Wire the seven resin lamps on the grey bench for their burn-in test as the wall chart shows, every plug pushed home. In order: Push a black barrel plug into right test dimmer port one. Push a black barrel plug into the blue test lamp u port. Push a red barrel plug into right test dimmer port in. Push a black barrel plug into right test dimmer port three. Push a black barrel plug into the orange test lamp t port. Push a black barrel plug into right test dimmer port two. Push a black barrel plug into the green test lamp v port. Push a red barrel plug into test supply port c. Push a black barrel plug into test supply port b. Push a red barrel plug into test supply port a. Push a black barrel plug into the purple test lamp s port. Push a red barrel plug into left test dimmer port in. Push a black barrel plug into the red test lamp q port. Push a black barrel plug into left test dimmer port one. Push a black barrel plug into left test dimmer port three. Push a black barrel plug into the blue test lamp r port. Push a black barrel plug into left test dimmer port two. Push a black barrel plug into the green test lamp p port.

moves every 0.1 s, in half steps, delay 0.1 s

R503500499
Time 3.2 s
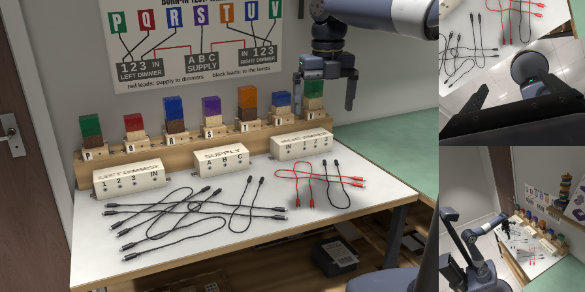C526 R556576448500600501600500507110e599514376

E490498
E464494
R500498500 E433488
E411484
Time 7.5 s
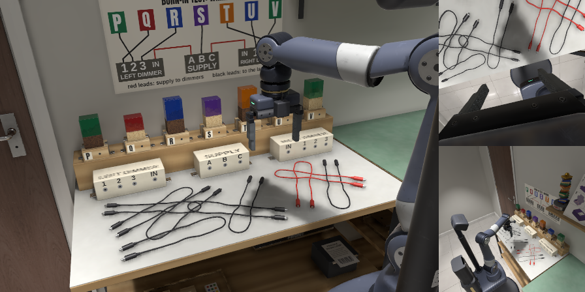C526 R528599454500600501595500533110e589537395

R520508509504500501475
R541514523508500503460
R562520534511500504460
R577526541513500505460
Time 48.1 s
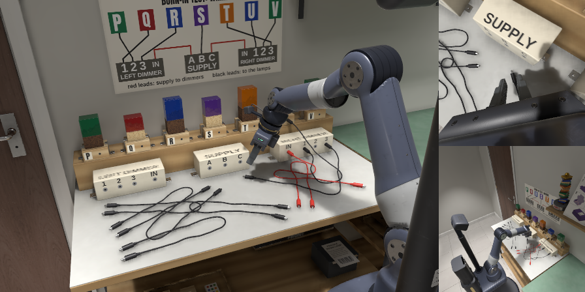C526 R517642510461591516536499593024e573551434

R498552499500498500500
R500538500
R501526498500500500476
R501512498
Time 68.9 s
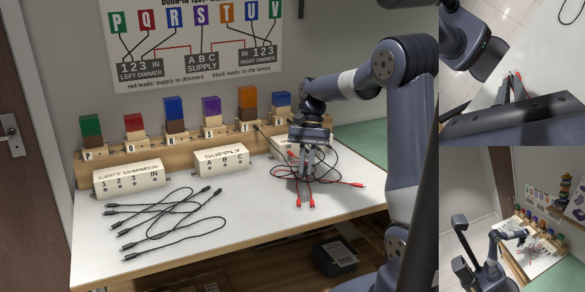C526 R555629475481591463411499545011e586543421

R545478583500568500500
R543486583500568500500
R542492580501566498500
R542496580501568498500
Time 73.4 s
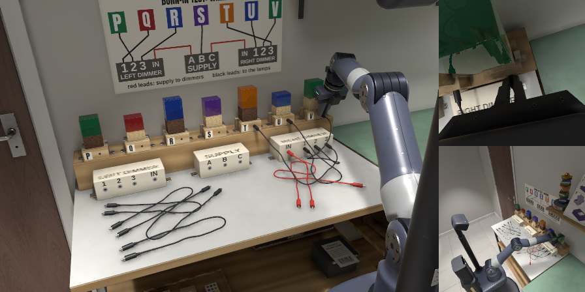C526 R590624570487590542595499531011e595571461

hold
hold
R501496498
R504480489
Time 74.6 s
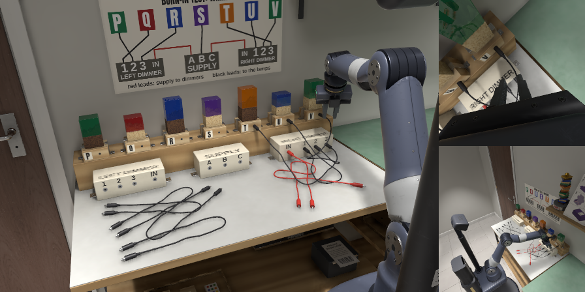C526 R591619545512590542596500473024e590550437

R505500417500572500500
R505500417500574500500
R507502420499574502500
R507506418499574502500
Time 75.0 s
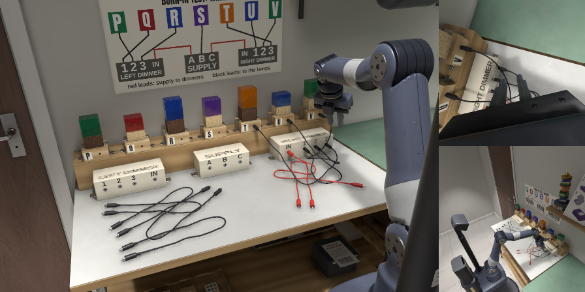C526 R592620527531590530569501427024e587546429

R507510418498574499500
R507518418498574499500
R508524420499572502500
R510530423499570502500
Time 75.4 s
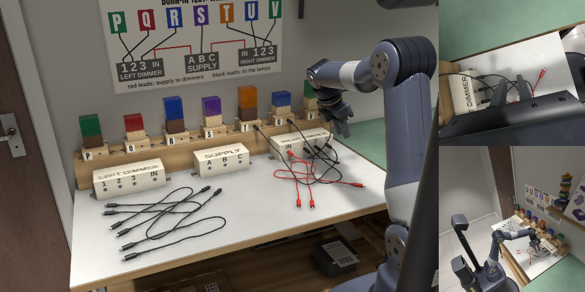C526 R593623510542590510521501402024e586544426

R510536427500568500500
R508536439498556499500
R508530452498544499500
R505524468500532500500
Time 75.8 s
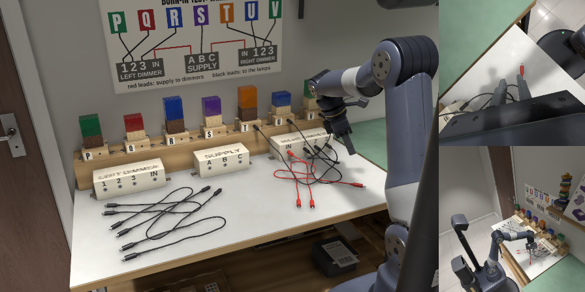C526 R595630496541590490475501403024e587544426

R505514480500518500500
R501506490499508502500
hold
hold
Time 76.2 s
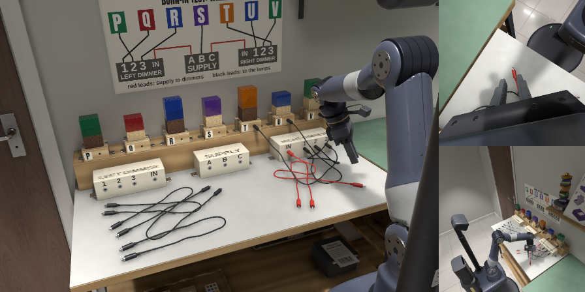C526 R596633492539591485463501407024e587544426

hold
hold
R503500499
R502500501
R502500501
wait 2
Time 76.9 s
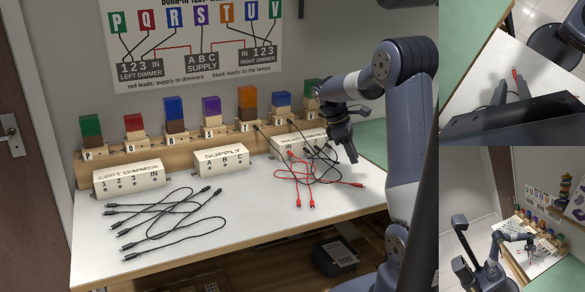C526 R596633492539591485464501407024e587544426

R506516496500502500500
R511534493
R513552492500502500500
R514560490500502500500
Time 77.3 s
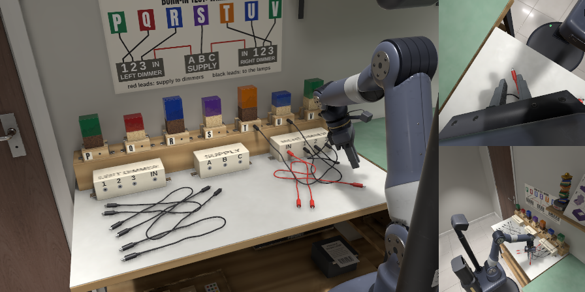C526 R598640491539591485462501407024e587545428

R511560491500502500500
R508552494502502501500
R505540498
R503526499500500500476
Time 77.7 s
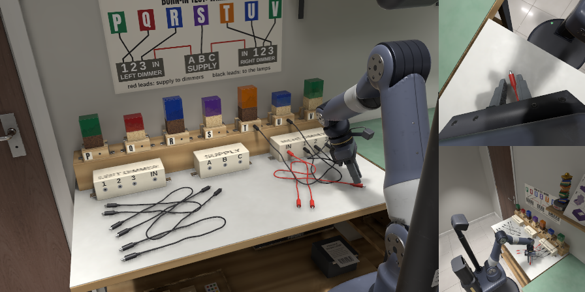C526 R600652490539591484461501408024e587548433

R501514498500500500500
hold
hold
hold
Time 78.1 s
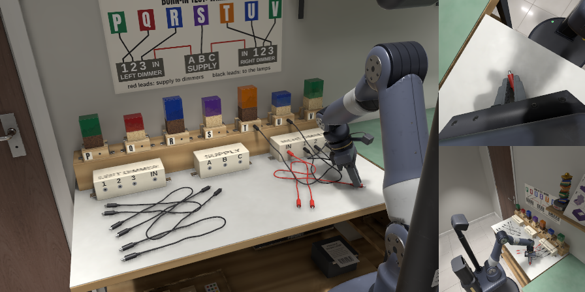C526 R600653490539591484461501408011e587548434

hold
R502494501
R500476500
R494454500500496500500
R474438502500480500500
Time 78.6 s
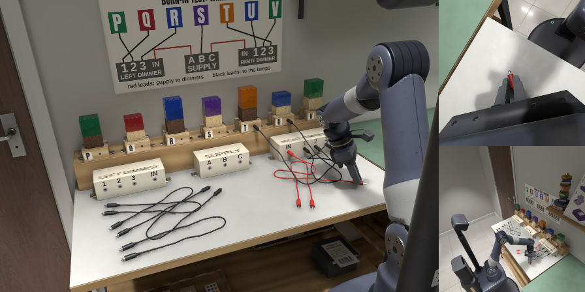C526 R599648490539591485462501407011e587547431

R452430505500464500500
R432426508500450500500
R420430511500442500500
R411438512500436500500
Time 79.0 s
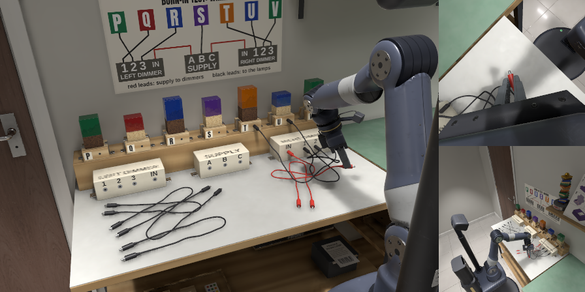C526 R585633492542591499496501400011e584543421

R408452515500432500500
R412468516500432500500
R414480517500432500500
R414490517499432502500
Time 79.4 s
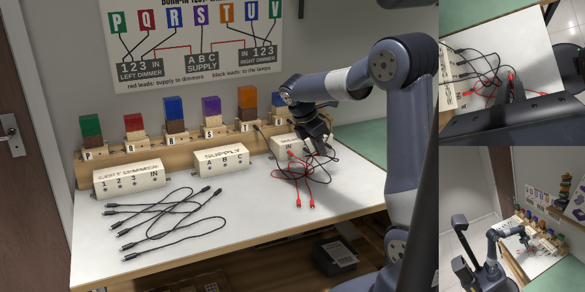C526 R566625495538590520546501411011e580541415

R416498517499432502500
R416500517500432500500
R414502517500430500500
R416506517499432502500
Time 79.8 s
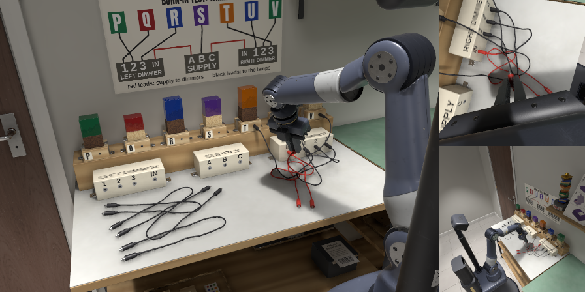C526 R547625499524590536584500445011e577541414

R416512517499432502500
R415524519499432502500
R418538523499432502500
R421548526499432502500
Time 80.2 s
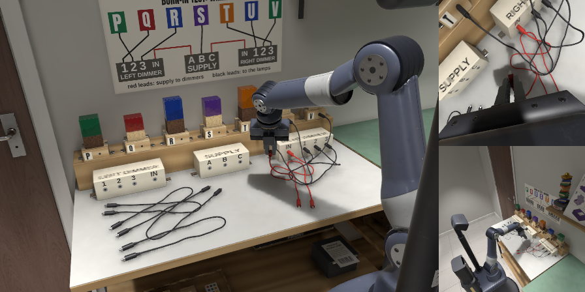C526 R528631504503590542600500494011e573544417

R427554528500438500500
R441556537502452501500
R455554544501468503500
R474540540499486502500
